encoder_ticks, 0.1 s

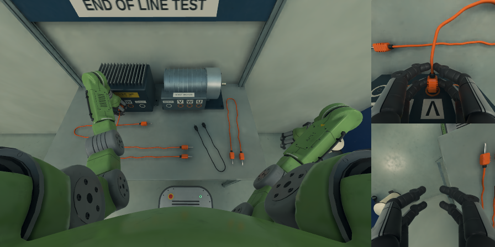R joints 49 -26 86 49 127 138 6, 339 -491 127, 0 0 -100, 30 95 0, 26, tips 18 -21 146, 18 21 146, -18 21 146, -18 -21 146. L joints 22 13 46 42 140 120 25, 565 389 73, 6 0 -100, 3 100 0, 2, tips 18 6 145, 18 -12 144, -18 -16 146, -18 14 146. Torso joints 788. Base. Head 0 61. Camera 99 0 767, 49 0 -87, 0 -100 0
2602,1748,3023,2601,3498,3619,2117,26,18,-21,146,18,21,146,-18,21,146,-18,-21,146,2302,2192,2573,2523,3645,3416,2333,2,18,6,145,18,-12,144,-18,-16,146,-18,14,146,788,0,0,2048,2051,2740

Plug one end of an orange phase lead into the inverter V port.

2601,1749,3023,2601,3498,3619,2118,26,18,-22,147,18,22,147,-18,22,147,-18,-22,146,2301,2196,2569,2520,3646,3414,2334,0,18,13,144,18,-12,143,-18,-12,143,-18,12,143,788,0,0,2048,2052,2739
